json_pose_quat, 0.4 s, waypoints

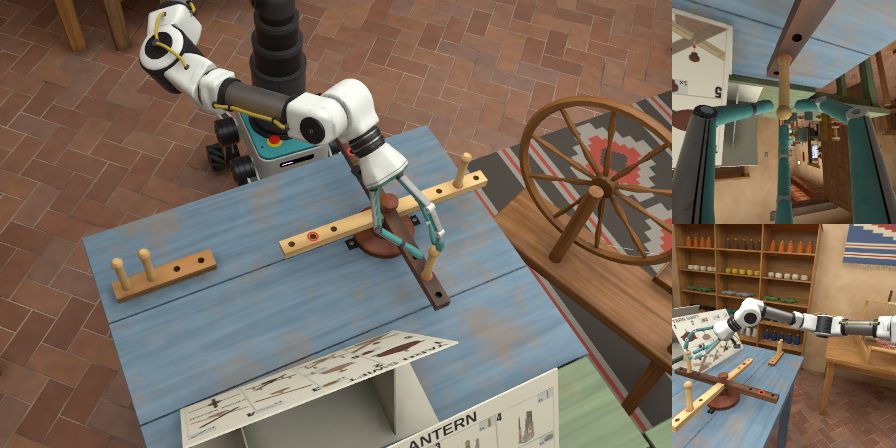R 874 -22 178, 74 30 -60, -5 92 40, 33, tips 0 -23 200, 20 12 200, -20 11 200. Base. Camera 1384 -469 1187, -50 25 -83, 38 92 5
{"arm": {"position": [0.874, -0.022, 0.178], "rotation": [0.402, 0.061, 0.893, 0.195], "gripper": 0.033, "thumb": [0.000, -0.023, 0.200], "index": [0.020, 0.012, 0.200], "middle": [-0.020, 0.011, 0.200]}, "base": [0.000, 0.000, 0.000]}

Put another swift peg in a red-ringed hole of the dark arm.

{"arm": {"position": [0.773, -0.124, 0.228], "rotation": [0.400, 0.093, 0.894, 0.178], "gripper": 0.034, "thumb": [0.000, -0.023, 0.199]}}
